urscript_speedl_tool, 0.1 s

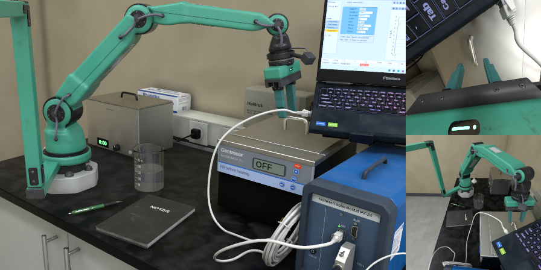R 225 241 1055, 19 98 -3, -60 10 -79, 45. Camera 493, 1 28 96, 100 -3 0

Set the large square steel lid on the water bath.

speedl(in_tool([-0.187, -0.008, -0.114, 0.00, 0.00, 0.00]), a=5)
rq_move(137)
